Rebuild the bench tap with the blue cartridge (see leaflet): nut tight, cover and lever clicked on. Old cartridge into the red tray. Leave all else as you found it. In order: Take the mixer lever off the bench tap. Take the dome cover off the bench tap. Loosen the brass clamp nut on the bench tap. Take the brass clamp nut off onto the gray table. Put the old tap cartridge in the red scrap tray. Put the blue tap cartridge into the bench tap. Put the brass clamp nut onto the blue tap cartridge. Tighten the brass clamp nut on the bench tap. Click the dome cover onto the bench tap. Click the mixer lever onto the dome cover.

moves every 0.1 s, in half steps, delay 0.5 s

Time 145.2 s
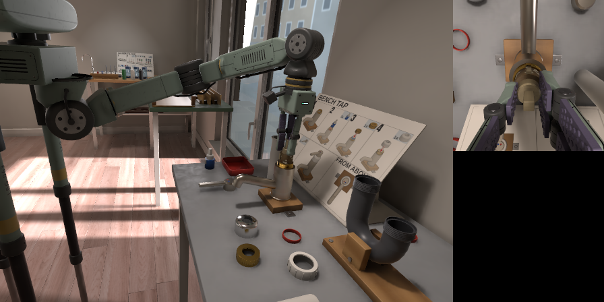C521 R541555415500600500471500596023e472522464

R445536597
R445540599
R447540597
R447538597e421510568
R450538591e420496556
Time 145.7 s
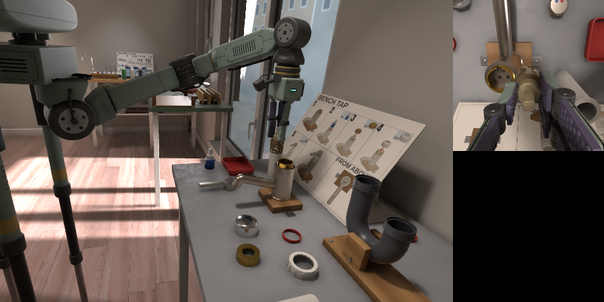C521 R533553429501600500471500596023e461520481

R462538567e440502539
R473538547
R485532528
R493522511
R498512502
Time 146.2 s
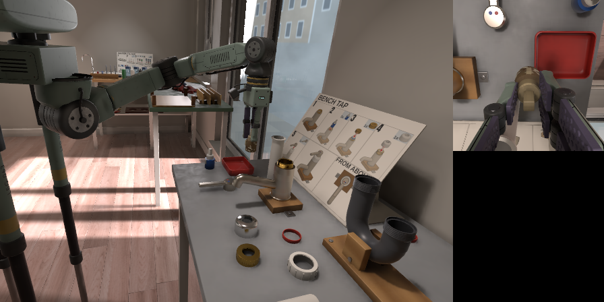C521 R519564455501600500471500596023e440524501

hold
hold
hold
R500520500
R498542500
